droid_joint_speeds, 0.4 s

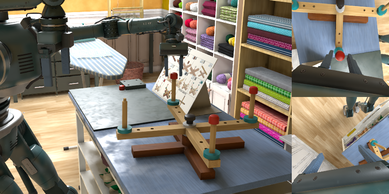R joints -7 126 28 109 -50 93 -148, 353 -325 360, 0 0 -100, 0 100 0, 110. L joints 93 36 -82 58 -76 89 -57, 606 234 224, 6 -34 -94, -99 -17 -1, 44. Torso joints 396. Base. Camera 744 -1241 634, -16 93 -33, 99 17 0

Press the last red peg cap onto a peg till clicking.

[0.00, 0.01, 0.01, -0.01, 0.01, 0.00, 0.00, 0.00, 0.21, 0.33, -0.07, 0.38, 0.08, -0.01, 0.54, 0.60, -0.003, 0.000, 0.000, 0.000]
